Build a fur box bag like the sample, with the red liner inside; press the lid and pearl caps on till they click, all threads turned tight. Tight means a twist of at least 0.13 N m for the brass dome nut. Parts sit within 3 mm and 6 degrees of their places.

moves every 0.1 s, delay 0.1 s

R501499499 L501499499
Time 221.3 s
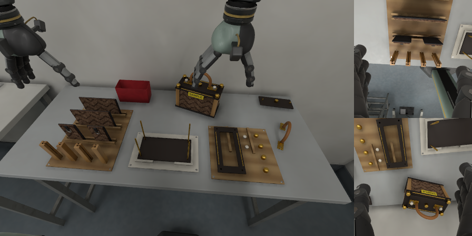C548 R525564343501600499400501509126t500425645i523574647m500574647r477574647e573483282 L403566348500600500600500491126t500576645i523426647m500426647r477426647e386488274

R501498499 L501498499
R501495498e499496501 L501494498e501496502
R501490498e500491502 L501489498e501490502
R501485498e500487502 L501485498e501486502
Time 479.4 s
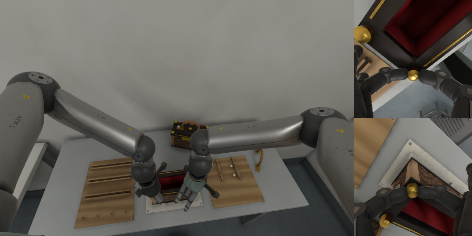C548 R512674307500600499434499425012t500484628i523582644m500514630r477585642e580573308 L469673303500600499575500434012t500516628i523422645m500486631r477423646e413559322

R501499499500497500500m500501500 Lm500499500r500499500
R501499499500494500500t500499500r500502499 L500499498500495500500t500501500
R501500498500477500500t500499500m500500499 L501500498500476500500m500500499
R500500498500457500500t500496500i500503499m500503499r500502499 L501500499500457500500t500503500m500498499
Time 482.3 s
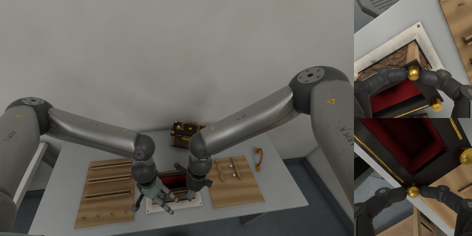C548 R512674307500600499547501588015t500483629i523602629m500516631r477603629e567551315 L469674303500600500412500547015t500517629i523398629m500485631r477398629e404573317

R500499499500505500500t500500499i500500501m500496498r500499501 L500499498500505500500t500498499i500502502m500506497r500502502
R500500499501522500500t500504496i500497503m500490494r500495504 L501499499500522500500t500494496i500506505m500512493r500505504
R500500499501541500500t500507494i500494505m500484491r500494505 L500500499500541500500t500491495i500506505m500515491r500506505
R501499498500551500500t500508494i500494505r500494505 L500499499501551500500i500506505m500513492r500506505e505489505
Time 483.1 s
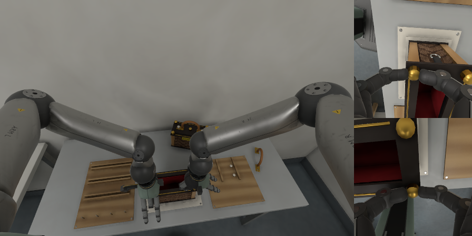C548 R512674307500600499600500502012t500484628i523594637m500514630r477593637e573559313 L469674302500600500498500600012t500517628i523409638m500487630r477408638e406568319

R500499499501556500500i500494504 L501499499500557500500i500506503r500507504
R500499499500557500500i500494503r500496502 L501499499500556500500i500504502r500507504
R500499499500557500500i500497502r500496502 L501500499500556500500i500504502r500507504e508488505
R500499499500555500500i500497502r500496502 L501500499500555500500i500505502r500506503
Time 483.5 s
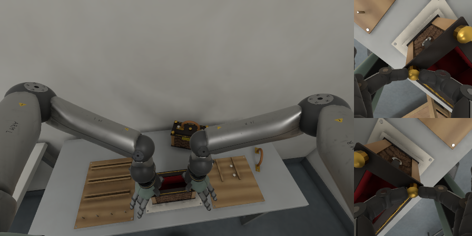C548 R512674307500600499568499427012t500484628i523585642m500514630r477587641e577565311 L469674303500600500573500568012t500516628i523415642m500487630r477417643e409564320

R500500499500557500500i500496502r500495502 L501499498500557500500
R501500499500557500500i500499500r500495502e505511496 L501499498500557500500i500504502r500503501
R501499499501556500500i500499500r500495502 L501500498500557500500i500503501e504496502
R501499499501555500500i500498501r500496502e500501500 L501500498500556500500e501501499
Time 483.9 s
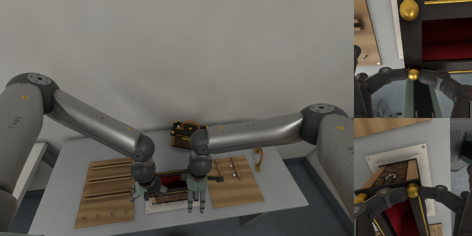C548 R512674307500600499490499401012t500484628i523583643m500514630r477581644e579571309 L469673303500600499599500489012t500516628i523420644m500487630r477422645e412559322

R501499499500552500500 L501500498500552500500
R501499499500532500500 L501500498500532500500
R501499499500511500500 L501500498500511500500
hold
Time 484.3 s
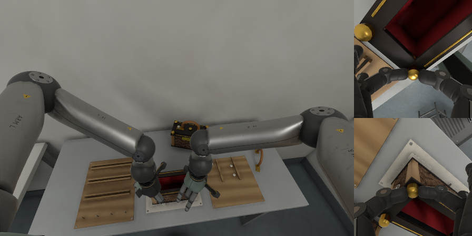C548 R512674307500600500435500424012t500484628i523581644m500514630r477577645e580573309 L469673303500600499576500435012t500516628i523422645m500486630r477423645e413558323

hold
Rt500506497i500499500m500488494 L501499498500499500500t500494497m500512494
R501500499500499500500t500502499m500495498 L501499498500498500500t500498499m500505498
R501500499500498500500t500499500i500501500m500500501 Lt500501500m500501500
R500499499500495500500i500501500m500501500e499495502 L501500498500495500500m500500499
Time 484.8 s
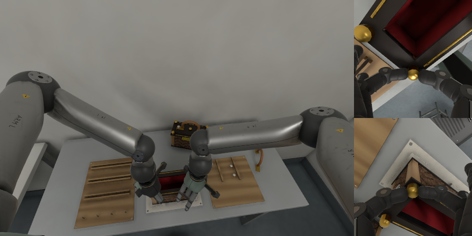C548 R512674307500600499436500424012t500484628i523580644m500514631r477577645e580573309 L469673303500600499576499435012t500516628i523422645m500486631r477423645e413558322

R500499499500481501500t500499500e498491503 L501500498500480501500t500501500m500500499
R501500499500464500500t500499500m500501499 L500500499500464501500t500501500m500500499
R500500499500456500500t500497500m500503499 L500500499501456500500t500504500i500498499m500498500r500498499
R500499498500453500500t500495500m500503499 L500499499501452500500t500504500m500497499
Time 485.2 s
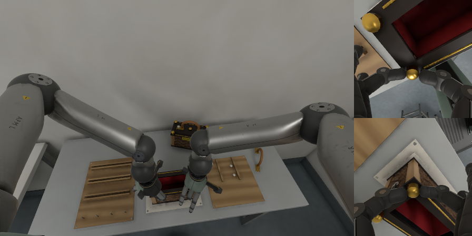C548 R512674307500600499460499408016t500483628i523581644m500516631r477577645e579570310 L469673303500600499591500459016t500517628i523422645m500483631r477423645e412560322

R500499498500453500500 L500499499500453500500
R500499499500453500500t500498500i500510494r500511494 L500499499500453500500t500501500i500497499m500498500r500496498e496507497
R500499500500452500500i500515490r500516491 L500500499500452500500t500501501i500489494r500487493
R501499499500452500500t500500501i500516489r500517490e493486504 L501499499500452500500i500486492r500483490
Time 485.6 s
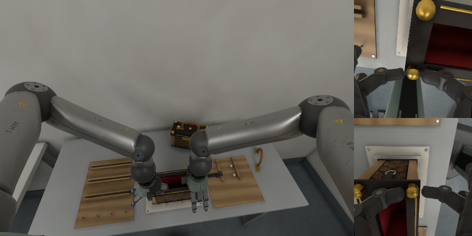C548 R512674307500600500530500405023t500479628i523583643m500519630r477580644e577565311 L469673303500600499595500530022t500520628i523420644m500481630r477421644e409564320

R500500499500452500500i500512491r500515490 L500500499500452501500i500487492r500484490
R500500499500453500500i500508494r500510492 L500500499501453501500i500490493r500489492
R500499498500453500500i500505496r500506495 L500499499501453500500i500492494r500493495
R500498499500456500500e492486503 L501499499500456500500i500493495e496505498
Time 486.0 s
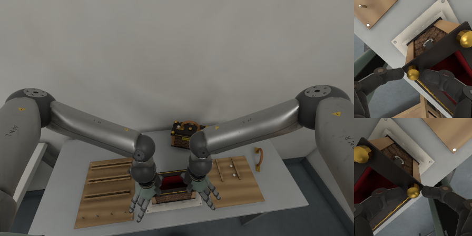C548 R512674307500600500586500449023t500479629i523600631m500519630r477600631e574560313 L469674303500600500552500586023t500521629i523405635m500481630r477402633e407568319

R501499499500473500500r500504496 L501499499500472500500i500495496r500498498
R501499499500490500500r500503497
Lr500497497
Rr500502498 Li500498498
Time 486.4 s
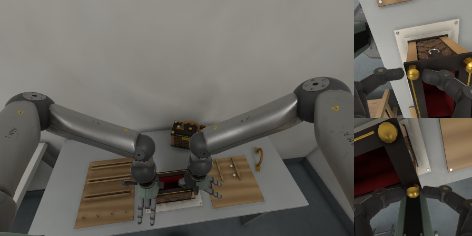C548 R512674307500600500599500489023t500479629i523602630m500519630r477600631e571556314 L469673303500600500512500599023t500521629i523399631m500481630r477400632e406570318

R500500499r500504497 Lt500498500m500501500r500497497
Lt500495500m500505500
Rr500502498
Lt500496500m500505500
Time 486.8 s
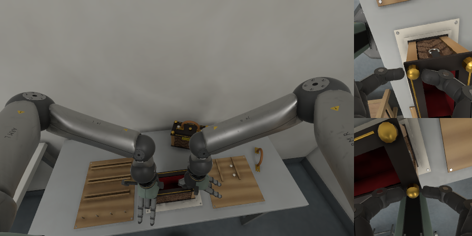C548 R512674307500600500599500489023t500479629i523602630m500519630r477602630e571556314 L469673303500600500512500599020t500520629i523401632m500482630r477400632e406570318

Lt500499500m500502500
Lt500496497i500498499m500509495r500498498
Lt500490493i500501501m500519488r500501501
L500500499t500485490i500505504m500525482r500504503
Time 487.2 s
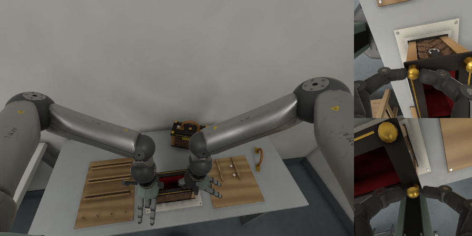C548 R512674307500600500599500488023t500479629i523602630m500519630r477603629e571556314 L469673303500600500512500599013t500517628i523400631m500486630r477401633e406570318

L500500499500501500500t500486491i500506505m500523484r500506505
L500499499500508500500t500485491i500506505m500525483r500506505
L500499499500516500500i500506505r500507505
L500500499500520500500i500505504r500504503
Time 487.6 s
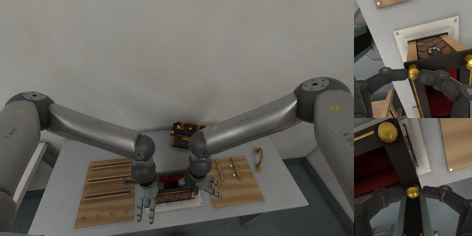C548 R512674307500600500599500488023t500479629i523602630m500519630r477603629e571556314 L469673303500600500520500598011t500516628i523406636m500487630r477407637e406570318

L500500499500520500500r500502501
L500500499500515500500
L500500499500509500500
L500500499500507500500i500501500r500503502
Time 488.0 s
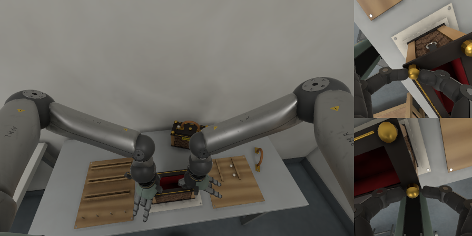C548 R512674307500600500599500488023t500479629i523602630m500519630r477603629e571556314 L469673303500600500544500590011t500516628i523411640m500487630r477412640e406569319

L500499499500500500500
Li500502501r500504502
Li500505503r500501500
Li500506503r500501500
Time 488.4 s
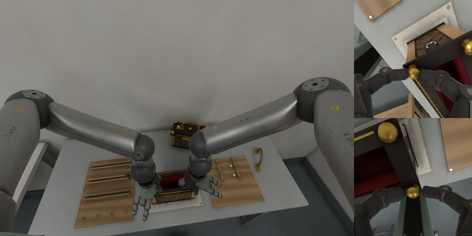C548 R512674307500600500599500488023t500479629i523602630m500519630r477603629e571556314 L469673303500600500545500589011t500516628i523412640m500487630r477415642e406569319

Lr500503501
Li500503502r500504502
L500500499500504500500i500504502r500504502
L500500499500510500500i500503501r500504502
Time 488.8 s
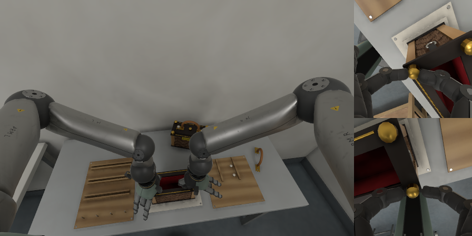C548 R512674307500600500599500488023t500479629i523602630m500519630r477603629e571556314 L469673303500600500546500589011t500516628i523418644m500487630r477418643e406569319

L500500500500514500500
L501500500500515500500i500501500
L501500499500511500500
hold
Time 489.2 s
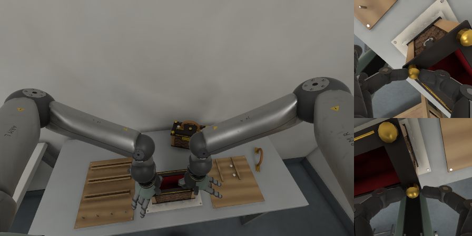C548 R512674307500600500599500488023t500479629i523602630m500519630r477603629e571556314 L469673303500600499562501579012t500516628i523422645m500487630r477421645e407568319

hold
hold
R501499498
hold
hold
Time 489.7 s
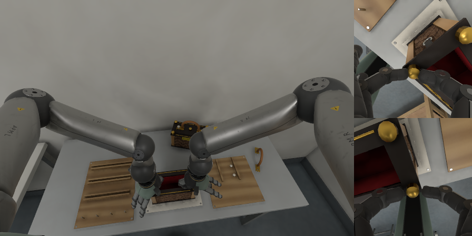C548 R512674307500600499599500488023t500479629i523602630m500519630r477603629e571556314 L469673303500600499563501577011t500516628i523422645m500487630r477421645e407568319

R500499499
hold
Rt500502500m500499500 Lt500488493m500520487
Rt500505500m500495500 Lt500496498m500508497
Lt500501500m500501500
Rt500504500m500495500 Lm500499500
Rt500501500m500498500 Lt500501500
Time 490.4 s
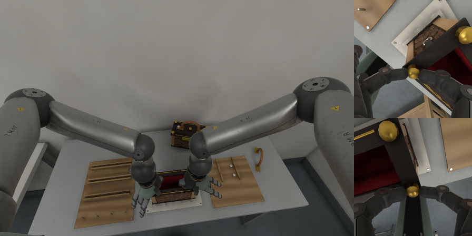C548 R512674307500600500599500488015t500483629i523602630m500515631r477603629e571556314 L469673303500600499564500577015t500517628i523422645m500485631r477421645e407568319

Rt500504497i500499501m500491495r500497502 Lt500501500m500500499
Rt500510493i500496503m500482488r500494505 L500500499t500503500m500498500
Rt500515489i500493506m500476482r500494505 Lt500506501i500492496m500494500r500492496
Rt500514491i500494505m500477484r500494505 Lt500506501i500486492m500494500r500486492
Rt500516490i500494505m500475483r500494505 Lt500503501i500486492m500496500r500485491
Ri500493505r500493505 Li500487491m500499500r500487491
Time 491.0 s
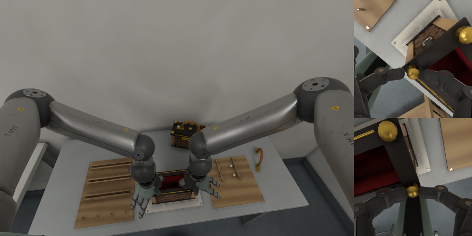C548 R512674307500600500599500488012t500484628i523597634m500514629r477596634e571556314 L469674303500600499564500577024t500522629i523415641m500480631r477415642e407568319

Rr500493504 Li500490492r500489492
R501500499500501500500r500493504 Li500491493r500492494
R501500499500509500500i500496502r500493504 Li500495496
R501500500500516500500i500496503r500493504 Li500497498r500498498
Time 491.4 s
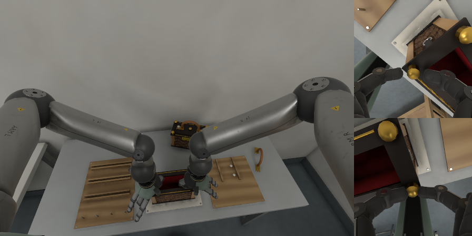C548 R512674307500600499599500486012t500484628i523590639m500514630r477587640e572557314 L469674303500600499564501577026t500523629i523399630m500479631r477399630e407568319

R501500500500519500500i500495503r500493504
R501500500500521500500
R501500499500521500500i500500499r500497501 Lr500497497
R500500499500519500500i500499500 Lr500497497
